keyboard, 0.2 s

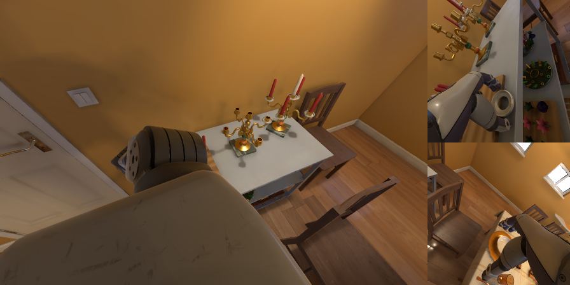R 546 286 -235, 1 100 2, 90 -2 43, 96, tips 15 -12 123, 21 106 124, 4 106 125, -13 107 122, -28 104 102. L 9 799 297, -12 95 29, -61 16 -77, 72, tips 15 -3 124, 24 -90 125, 7 -90 125, -10 -40 66, -21 -39 59. Base. Head 66 50. Camera 1601, 0 77 64, 100 0 0

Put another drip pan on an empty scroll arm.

L> x10 thumb 0 -5 0 index 0 5 0 middle 0 5 0
